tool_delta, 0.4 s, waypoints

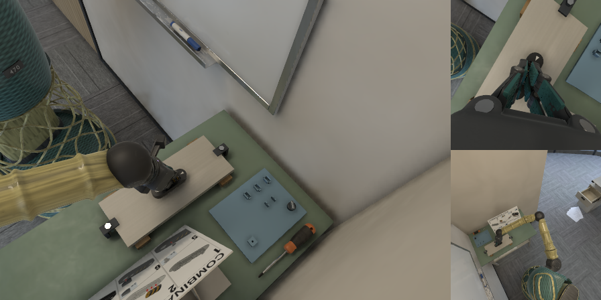R -83 728 318, 21 93 31, 83 0 -56, 7. Base. Camera 1595, 8 87 49, 100 -10 0

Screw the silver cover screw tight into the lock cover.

R497510499473500566493 B500500500
